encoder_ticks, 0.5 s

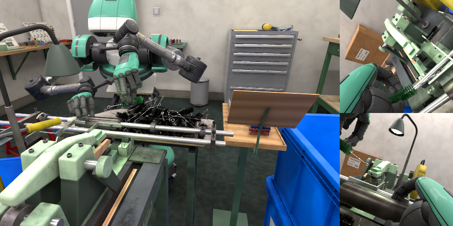R joints 79 37 -70 120 -9 -65 92, 639 14 766, 60 37 -71, 78 -8 63, 42, tips 15 20 124, 24 73 125, 7 79 125, -10 41 61, -21 40 55. L joints 105 36 -54 95 45 -100 29, 680 191 866, 4 29 -96, -99 11 -1, 18, tips 15 -32 124, 24 -65 126, 7 -66 125, -10 -43 56, -22 -42 51. Torso joints 46. Base. Camera 1318 376 1092, -92 -10 -39, -10 99 -1
2952,2464,1247,3418,1945,1310,3098,42,15,20,124,24,73,125,7,79,125,-10,41,61,-21,40,55,3245,2463,1428,3132,2562,909,2375,18,15,-32,124,24,-65,126,7,-66,125,-10,-43,56,-22,-42,51,46,0,0,2048

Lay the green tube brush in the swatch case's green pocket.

2952,2464,1247,3414,1952,1310,3097,27,16,26,123,23,71,124,7,77,125,-10,41,61,-21,40,55,3149,2718,1547,3254,2719,973,2317,4,15,-42,121,23,-60,124,6,-61,124,-10,-43,56,-21,-42,51,46,0,0,2048
